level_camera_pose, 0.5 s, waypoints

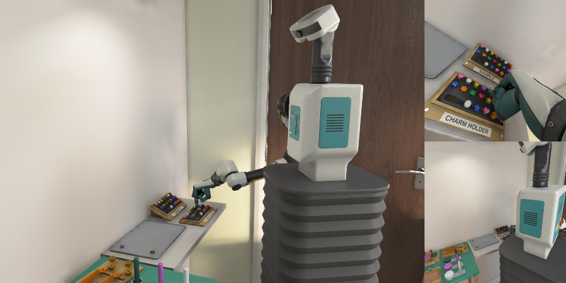R -68 575 1429, -21 98 -1, -91 -19 38, 0, tips 21 44 80, 17 50 125, 6 44 75, -10 40 66, -22 39 59. Base. Camera 1445, 0 19 98, 100 0 0
R483644607479598499409481538000t500500500i500500500m500500500r500500500l500500500 B500500500

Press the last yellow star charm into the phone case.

R486646606479598499409481538000i500499500m500500501r500499500
